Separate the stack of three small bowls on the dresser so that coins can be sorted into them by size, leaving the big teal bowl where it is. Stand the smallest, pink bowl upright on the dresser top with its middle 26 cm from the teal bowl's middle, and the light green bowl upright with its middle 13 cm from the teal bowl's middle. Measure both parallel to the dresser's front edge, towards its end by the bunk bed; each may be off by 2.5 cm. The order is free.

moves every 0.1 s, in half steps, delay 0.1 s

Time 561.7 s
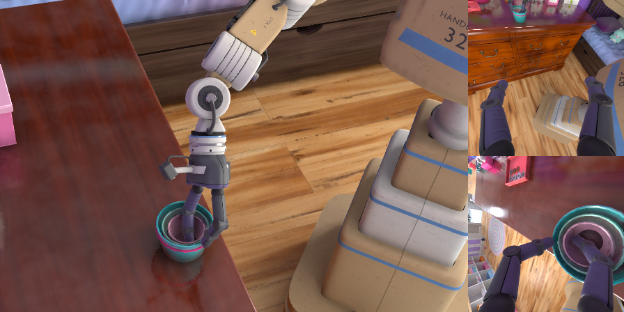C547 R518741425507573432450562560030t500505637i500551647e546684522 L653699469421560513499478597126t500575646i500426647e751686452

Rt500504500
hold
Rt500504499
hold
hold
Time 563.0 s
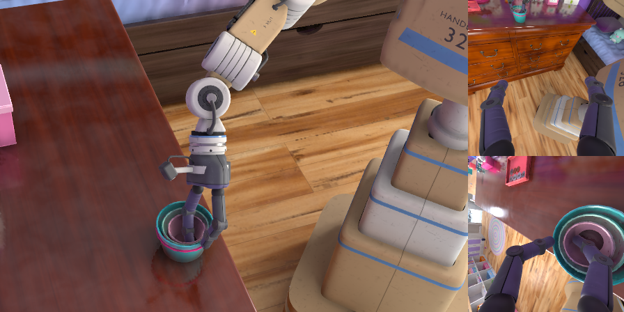C547 R518741425507572431449562560032t500506638i500555647e546684522 L653699469421560513499478597126t500575646i500426647e751686452

Ri500494500
Ri500494500
Rt500504499i500493500
Ri500493500
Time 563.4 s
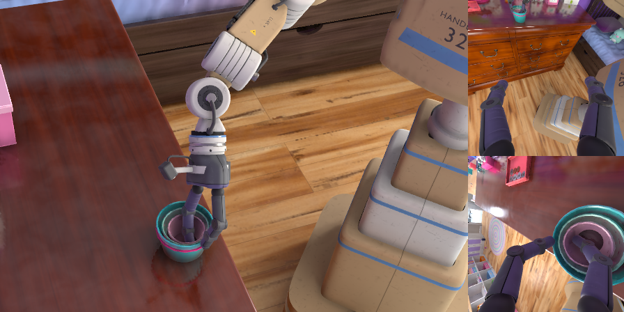C547 R518741425507572431450562560030t500506639i500553647e546684522 L653699469421560513499478597126t500575646i500426647e751686452

Ri500492500
hold
Ri500492500
R502498503i500491500
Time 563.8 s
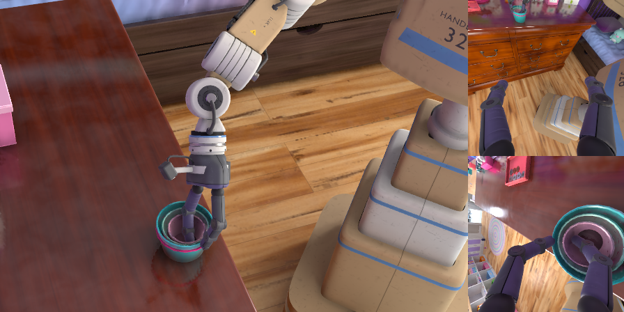C547 R518741425507573432450562560028t500507640i500552647e546684522 L653699469421560513499478597126t500575646i500426647e751686452

R502490503
R503482505496498498500i500491500
R499480510490496487500
R495484515484494477500
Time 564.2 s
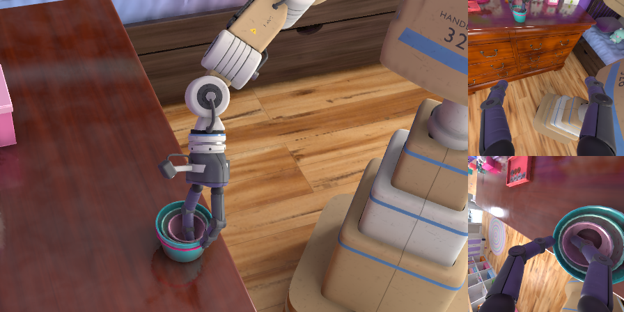C547 R518739425509571431450563559025t500508639i500550646e545684523 L653699469421560513499478597126t500575646i500426647e751686452

R495492515487496482500i500495501
R501496509t500503498i500497501
Ri500499502
Ri500501501
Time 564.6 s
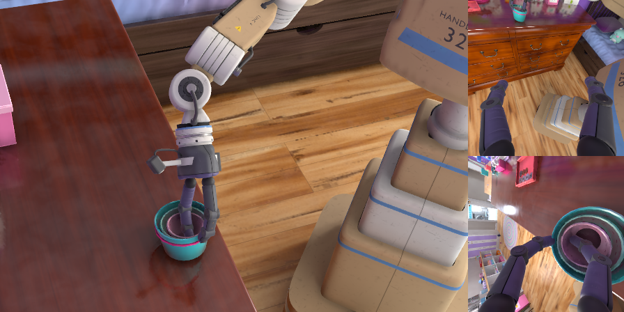C547 R517737426517566427455572553026t500507640i500550647e543686524 L653699469421560513499478597126t500575646i500426647e751686452

Ri500501500
hold
Ri500499498
hold
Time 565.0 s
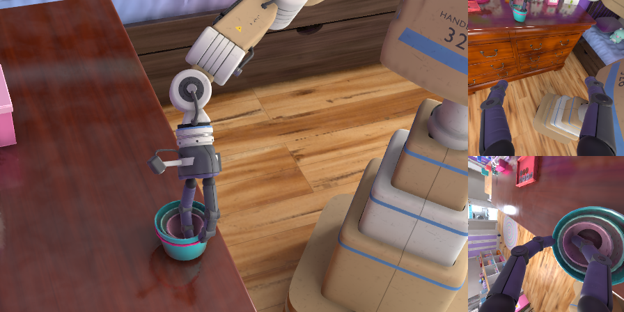C547 R517737426517566426455572553028t500508640i500552647e543686524 L653699469421560513499478597126t500575646i500426647e751686452

hold
Ri500497500
Ri500495501
R505500504503500505500i500493502
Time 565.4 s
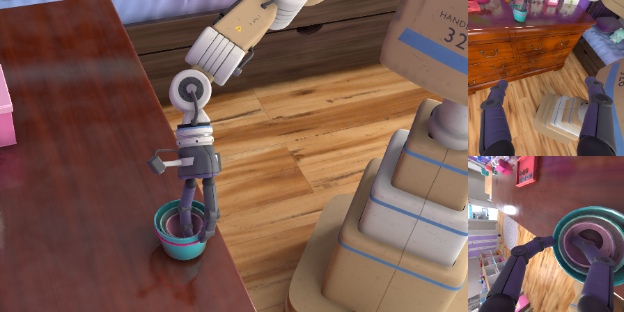C547 R517737426517565426455572553028t500508639i500552645e543686524 L653699469421560513499478597126t500575646i500426647e751686452

R510506501507502512500i500494503
R515510498509502518500
R516510500510502520500i500494502
R512508500509502515500i500494500
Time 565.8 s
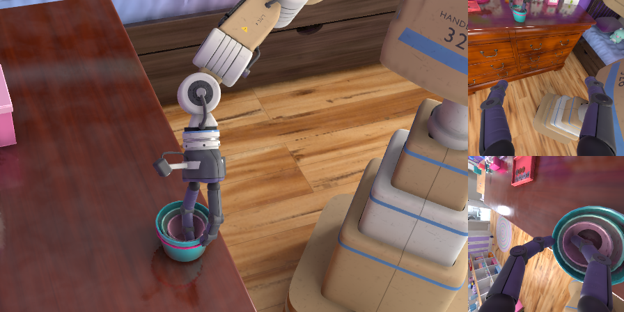C547 R518740425510571430449564558027t500507640i500551648e544684524 L653699469421560513499478597126t500575646i500426647e751686452

R508504502504500507500i500496499
Ri500500498
Ri500502498
Ri500502498
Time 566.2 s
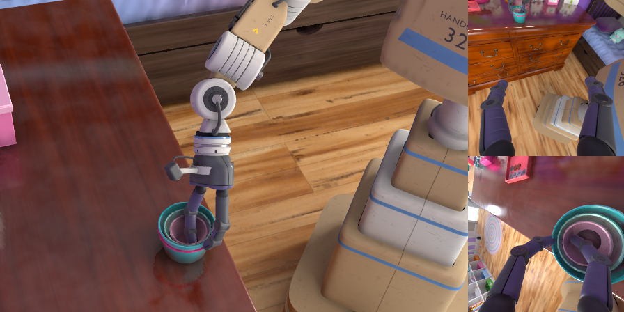C547 R519741425506573432446559560027t500507640i500551647e545683523 L653699469421560513499478597126t500575646i500426647e751686452

hold
Ri500499500
Ri500497501
Ri500495503
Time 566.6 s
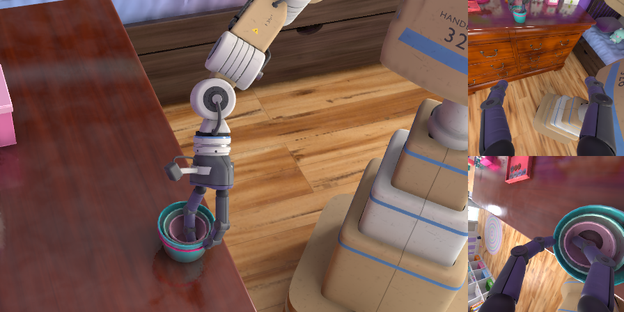C547 R519741425506573432446559560028t500509639i500553645e545683523 L653699469421560513499478597126t500575646i500426647e751686452

Ri500489501
Ri500489500
R502496503t500503498
Ri500492500
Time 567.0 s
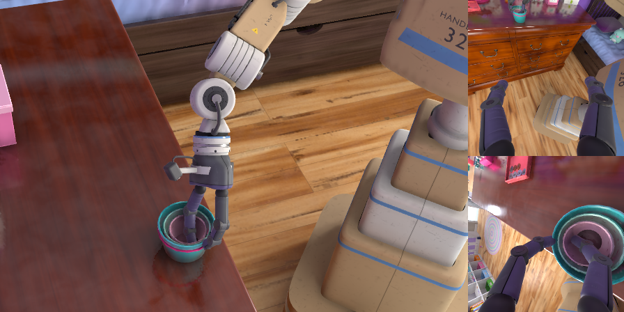C547 R519741425506573432446559560026t500508640i500550646e545683523 L653699469421560513499478597126t500575646i500426647e751686452

Ri500494500
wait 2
Ri499494500
Ri499494500
Ri499494500
Ri499494500
Ri499494500
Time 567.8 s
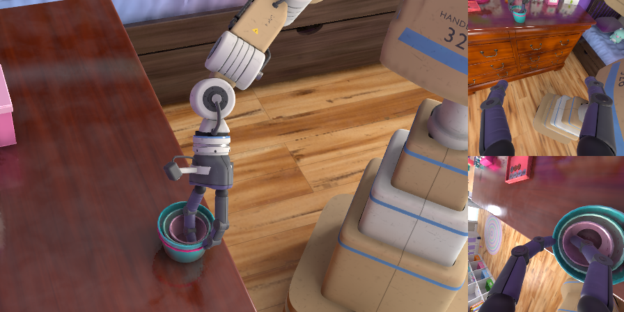C547 R519741425506573432446559560025t500508639i500550646e545683522 L653699469421560513499478597126t500575646i500426647e751686452

Ri499494500
R503498505501500502500i499494500
R503500505503502505500i499495500
R505500504505502509500i499495500
R505498504506502510500i499496500
R504498502508502509500t500502498i499496500
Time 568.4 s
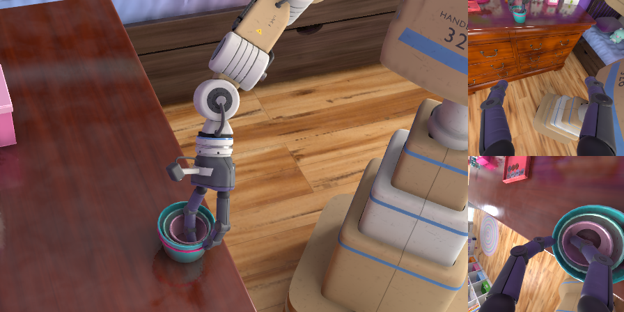C547 R519741425502576435444555562024t500509639i500549646e547682521 L653699469421560513499478597126t500575646i500426647e751686452

R502498503508502509500i498496501
R505498504509502511500i498496501
R505498504511502510500i498497500
R503498505512502512500i498497500
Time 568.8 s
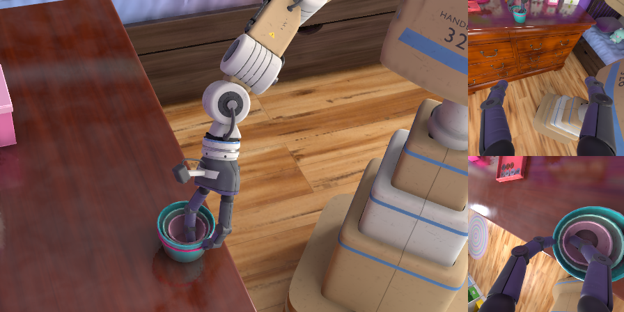C547 R519742425495580440441546566022t500509639i500547646e553681516 L653699469421560513499478597126t500575646i500426647e751686452

R505498504510502513500i498497500
R505498504509502511500i500490500
R504498507
hold
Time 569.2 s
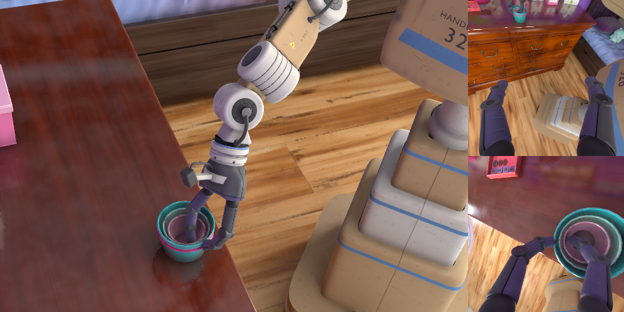C547 R519742424488583446438536570018t500509638i500543646e559683512 L653699469421560513499478597126t500575646i500426647e751686452

Rt500502499
hold
Ri499494500
Ri499494500
Ri499493500
R503496510i499493500
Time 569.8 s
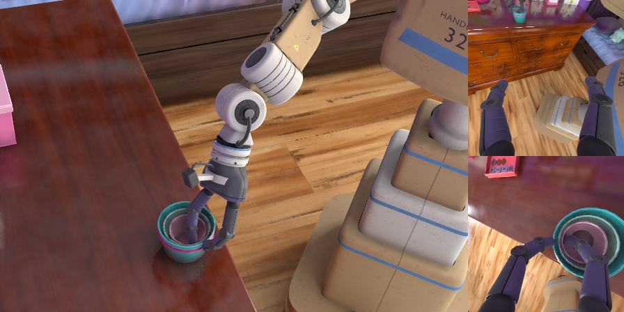C547 R519742424488583446438536570016t500509639i500542647e559682512 L653699469421560513499478597126t500575646i500426647e751686452

Ri499494500
Ri499495500
Ri499496500
Ri498495500
Ri498495500
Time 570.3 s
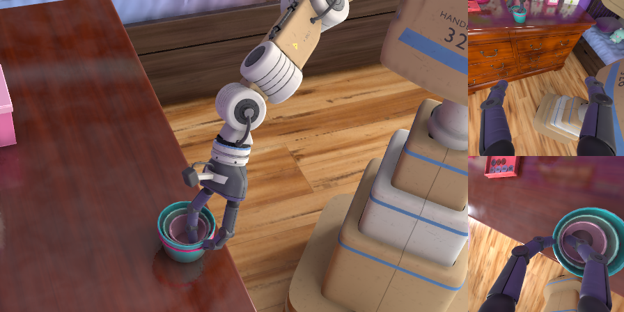C547 R519742425488583446438536570016t500509639i500541647e558682513 L653699469421560513499478597126t500575646i500426647e751686452

Ri498495500
Ri498495500
Ri498495500
Ri498495500
Ri498495500
Ri498495500
Ri498495500
Rt500502499i500491500
Ri500484500
hold
Ri500486499
Rt500505496i500489499
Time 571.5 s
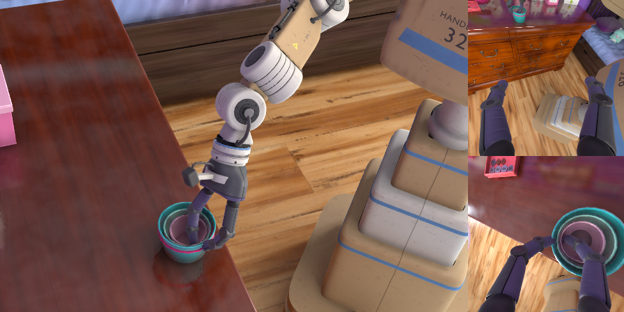C547 R519742425488583446438536570015t500507641i500538648e558682513 L653699469421560513499478597126t500575646i500426647e751686452

R503498505
hold
hold
hold
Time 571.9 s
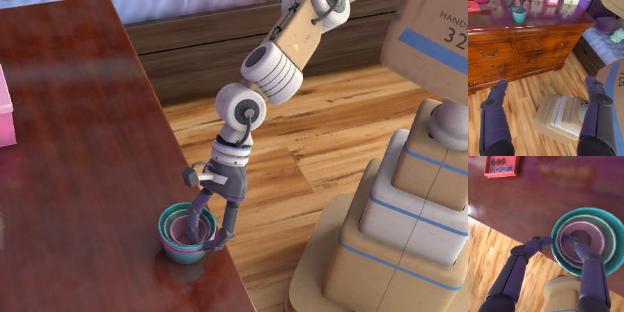C547 R519742425488583446438536570015t500506640i500538648e559682512 L653699469421560513499478597126t500575646i500426647e751686452

hold
R502500508495500496500
R502500508492500495500
R502498508496500500500i500490499
R504498507499502505500
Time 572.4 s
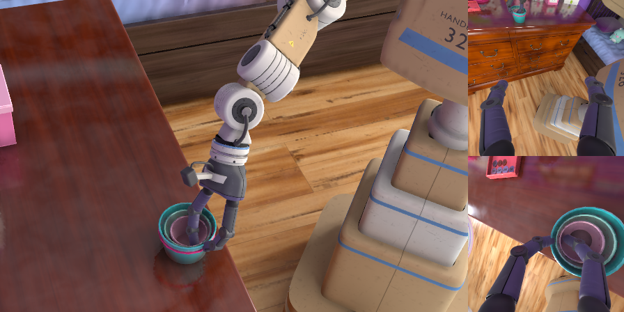C547 R519742425489582444439539569015t500506641i500538648e555681515 L653699469421560513499478597126t500575646i500426647e751686452

R503500505502504508500
R503500505503502510500i499491499
R503500505503502510500
R503500505503504510500t500505497
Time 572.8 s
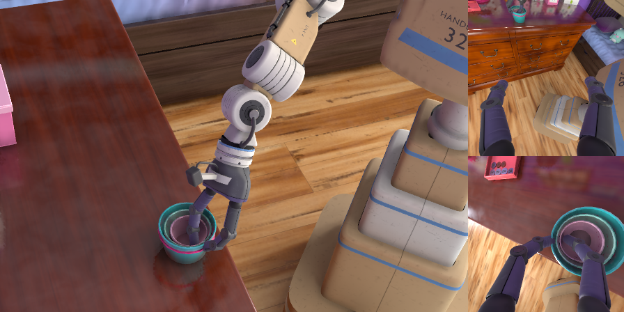C547 R519742425482582446437533571014t500507640i500538648e556680514 L653699469421560513499477597126t500575646i500426647e751686452

R503500505504504511500i499491499
R503500505506502510500i499492499
R501498506506502510500i499492499
R503498505505504513500i499492499
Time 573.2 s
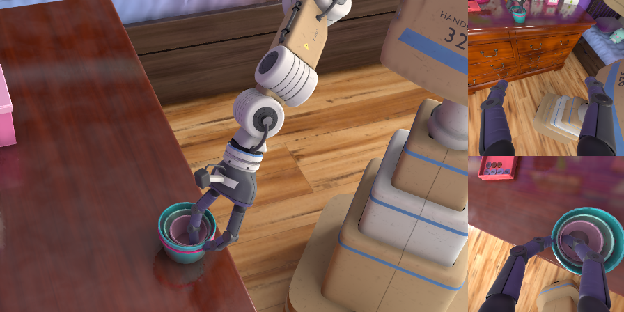C547 R519743425475583450437525573013t500508640i500537648e561680511 L653699469421560513499478597126t500575646i500426647e751686452

R503498505505504513500i499492500
R504500507505502513500i499492500
R502500508505502513500i498493500
R502498508505502513500i498494499
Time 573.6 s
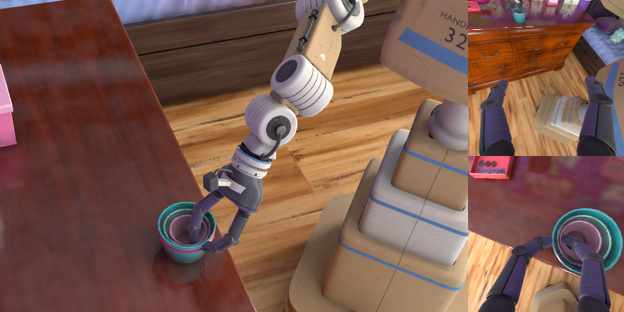C547 R519743425465582454436515576011t500508639i500536649e566682509 L653699469421560513499478597126t500575646i500426647e751686452

R504496507502502508500i498494499
Ri498494499
Ri498494499
Rt501502498i498494499
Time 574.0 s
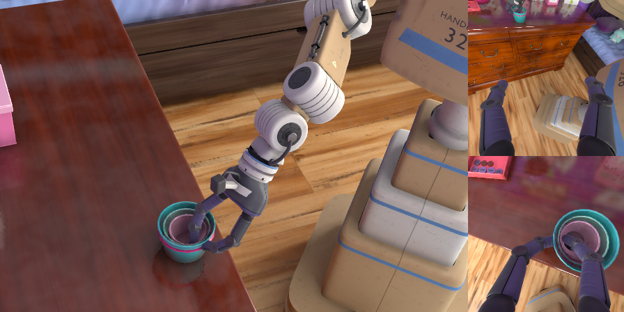C547 R519743425461581456437511577010t500509639i500536649e568682508 L653699469421560513499478597126t500575646i500426647e751686452

Rt500501499i500492498
Ri500483498
Rt500502499
Rt500503498i500486499
Rt500505497i500489499
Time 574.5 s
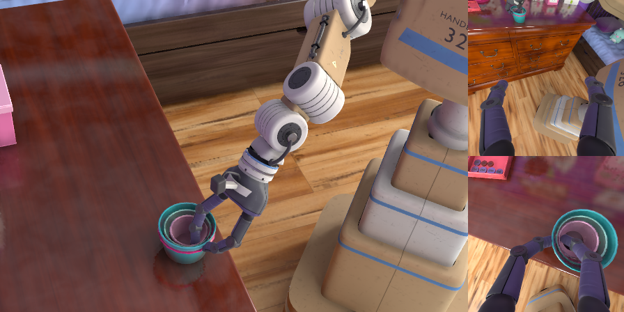C547 R519743425461581456437511577009t500507640i500532649e568682508 L653699469421560513499478597126t500575646i500426647e751686452

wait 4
Rt500505496
hold
hold
hold
R501498506
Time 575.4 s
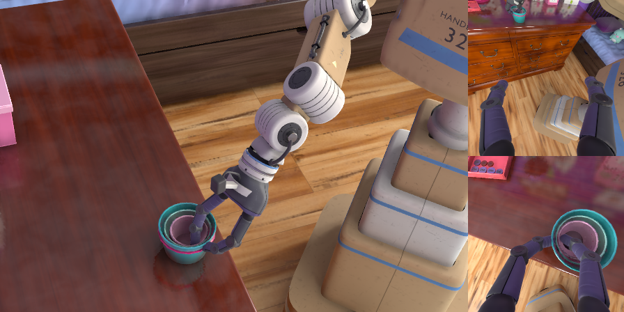C547 R519743425461581456437511577009t500507640i500533649e568682508 L653699469421560513499478597126t500575646i500426647e751686452

R500498507
hold
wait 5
Rt500504498i500482497
Ri500481498
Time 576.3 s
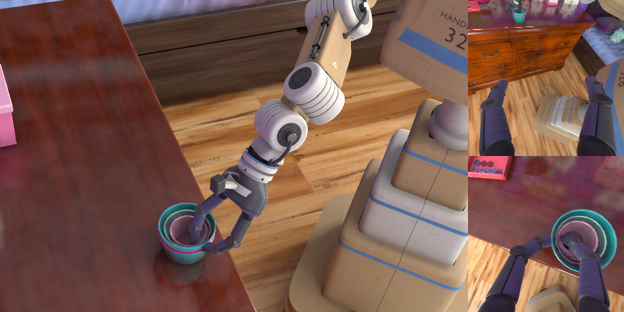C547 R519743425461581456437511577009t500506640i500532649e568683507 L653699469421560513499478597126t500575646i500426647e751686452

hold
Rt500506496i500484497
Ri500484497
hold
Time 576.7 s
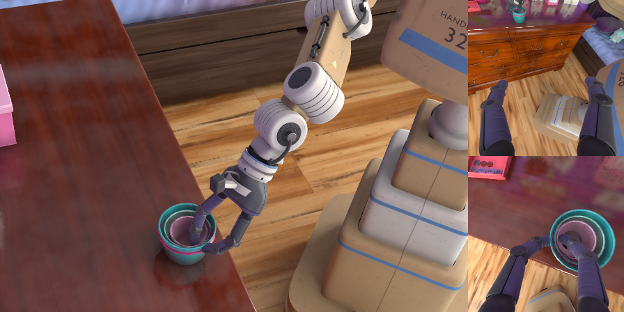C547 R519743425461581456437511577009t500505641i500530650e568683507 L653699469421560513499478597126t500575646i500426647e751686452

hold
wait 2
Rt500496504i500510500
Rt500491507i500525499
Rt500488507i500533497
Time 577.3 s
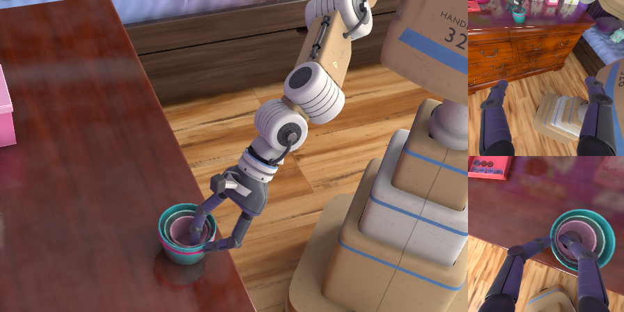C547 R519743425461581456437510577014t500503643i500534651e568683507 L653699469421560513499478597126t500575646i500426647e751686452

Rt500495502i500522497
Rt500503496i500500498
Rt500506494i500489498
Rt500505495i500489499
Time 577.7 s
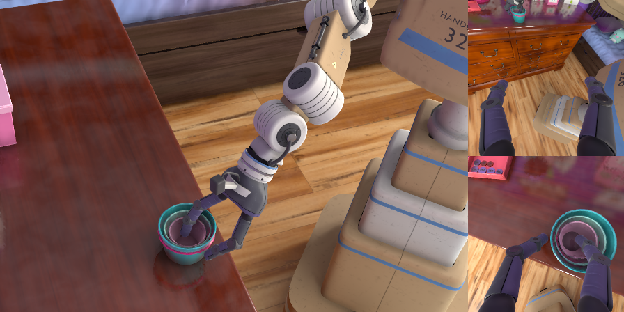C547 R519743424461581456437511577040t500498645i500555648e568683507 L653699469421560513499478597126t500575646i500426647e751686452

Rt500502497i500493499
hold
hold
hold
R504498511497490490500
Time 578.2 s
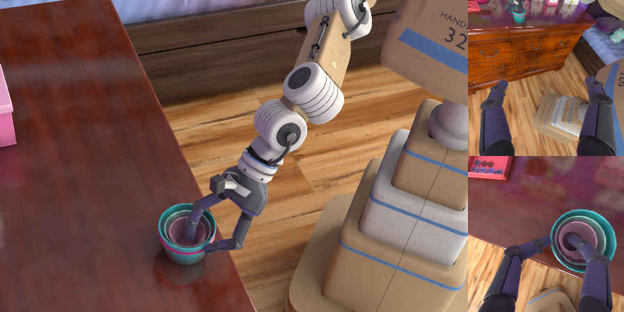C547 R519743424461581456437511577028t500502641i500546647e568683507 L653699469421560513499478597126t500575646i500426647e751686452

R510494513492480484500
R508490514488478479500
R505490513489478478500
R505492513489476478500
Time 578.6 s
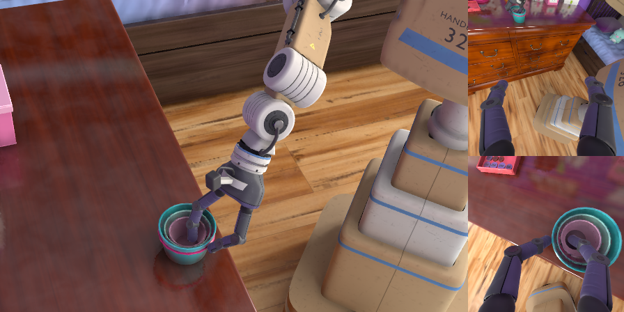C547 R521743426477582448429523567028t500502641i500546647e554677516 L653699469421560513499478597126t500575646i500426647e751686452

R507494512489476478500
R505496513489476478500
R503498512489476478500
R501498513489478478500
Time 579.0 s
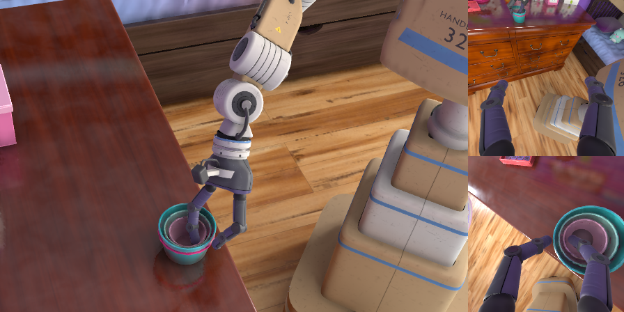C547 R522742427500580440423539551028t500502641i500546647e547680522 L653699469421560513499478597126t500575646i500426647e751686452

R499498514489480478500e502538492
R502498511493486488500
hold
Ri500501499
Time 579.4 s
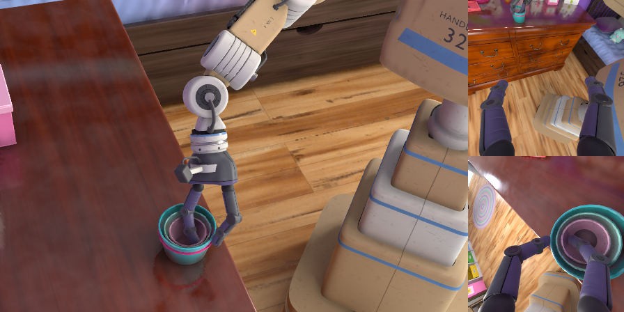C547 R522742428517575436423550539028t500502641i500546647e546684522 L653699469421560513499478597126t500575646i500426647e751686452

R504498507499500498500
hold
hold
hold
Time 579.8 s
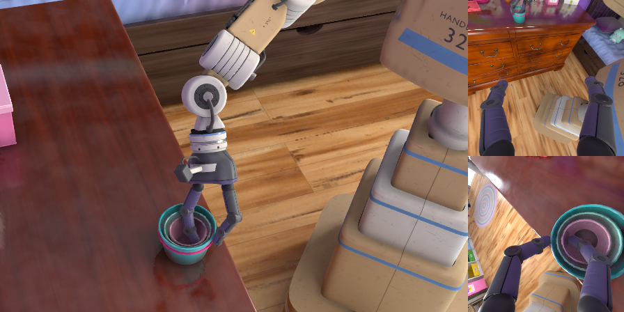C547 R522742429517575436423551539028t500502641i500546646e546684522 L653699469421560513499478597126t500575646i500426647e751686452

Ri500500501
Rt500504498i500495501
Rt500504497i500479500
Ri500479500
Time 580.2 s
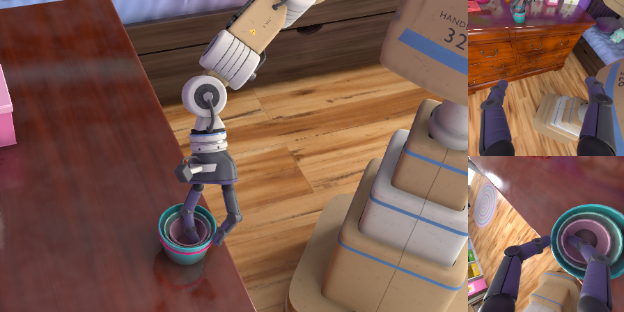C547 R522742429517575436423550539025t500503640i500544647e546684522 L653699469421560513499478597126t500575646i500426647e751686452

hold
hold
Rt500507497
Rt500510496
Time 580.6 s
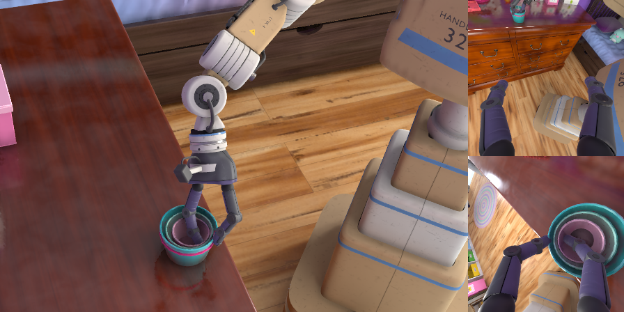C547 R522742429517575436423550539021t500501641i500538648e546684522 L653699469421560513499478597126t500575646i500426647e751686452

Rt500512495
Rt500513494
Rt500512493
Rt500512491
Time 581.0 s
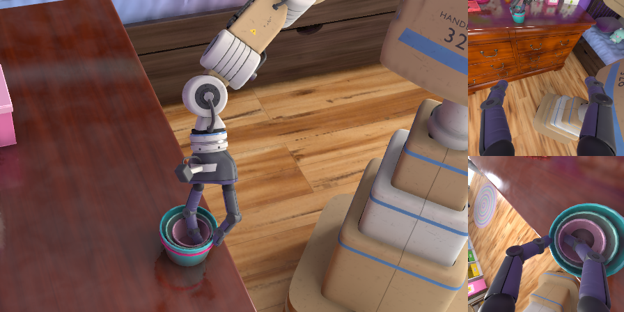C547 R522742429517575436423550539019t500504641i500539648e546684522 L653699469421560513499478597126t500575646i500426647e751686452

Rt500510490
Rt500509490
Rt500508491
Rt500507492
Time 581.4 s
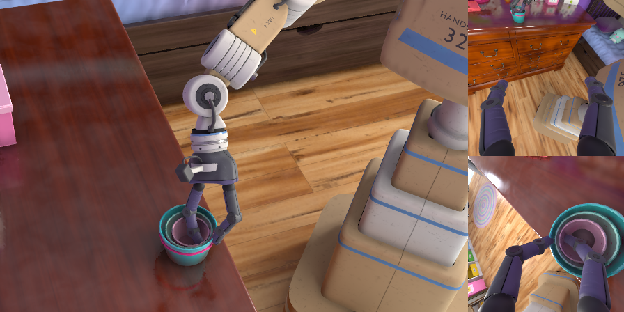C547 R522742429516575436423550539019t500504639i500539648e546683522 L653699469421560513499478597126t500575646i500426647e751686452

Rt500508494
Rt500508496
Rt500509498
R505500504500500500500t500509499
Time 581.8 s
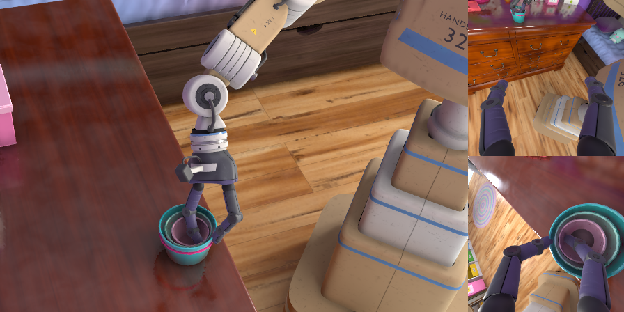C547 R522742429516576437423550540019t500503639i500539648e546683522 L653699469421560513499478597126t500575646i500426647e751686452

R505502504502500508500t500509499
R505502504504500511500t500508498
R505500504504500511500t500506496
R505500504505500513500i500487498
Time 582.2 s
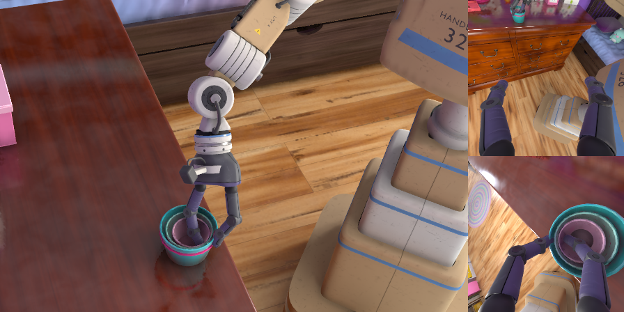C547 R523743428511578439420543541016t500505642i500538648e547682521 L653699469421560513499478597126t500575646i500426647e751686452

R503500505504500514500
R502500503503500510500i500489499
hold
Ri500491499
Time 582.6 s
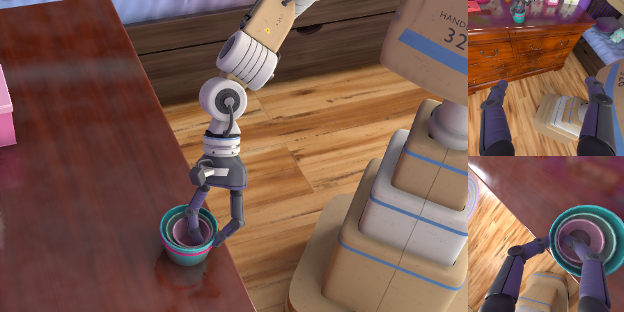C547 R523743428505581441416535542014t500505641i500536648e548680520 L653699469421560513499478597126t500575646i500426647e751686452

R503498505498500501500t500506496
hold
Rt500505496
hold
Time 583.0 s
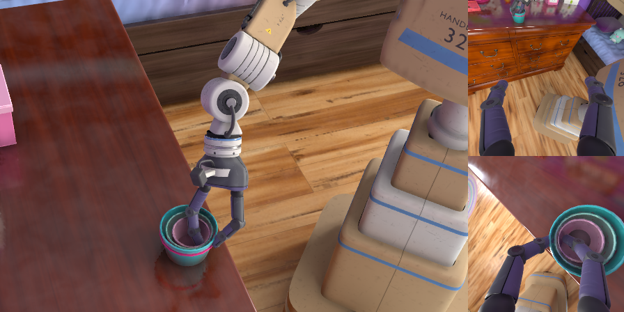C547 R523743428504581441416535542014t500505641i500536648e547680521 L653699469421560513499478597126t500575646i500426647e751686452

hold
Ri500491499
R504496502
hold
R504498502
hold
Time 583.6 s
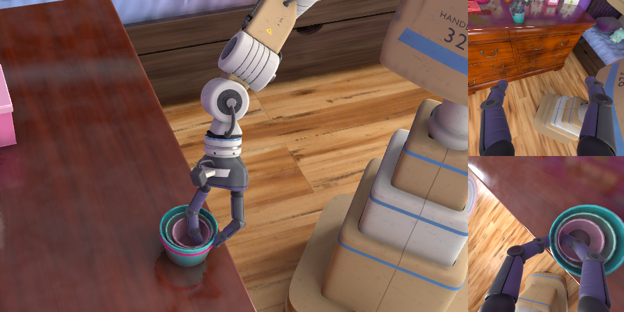C547 R523743428504581441416535542014t500505640i500536648e548680521 L653699469421560513499478597126t500575646i500426647e751686452

hold
Ri500492499
Ri500480499
hold
hold
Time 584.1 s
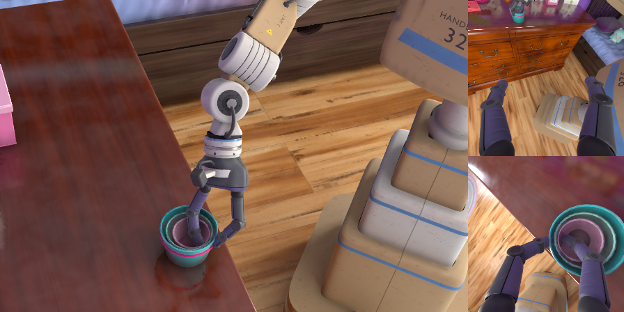C547 R523743428504581441416535542014t500504641i500534649e548680521 L653699469421560513499478597126t500575646i500426647e751686452

Rt500508495i500484498
hold
Ri500486497
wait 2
R502498503503500505500i500485498
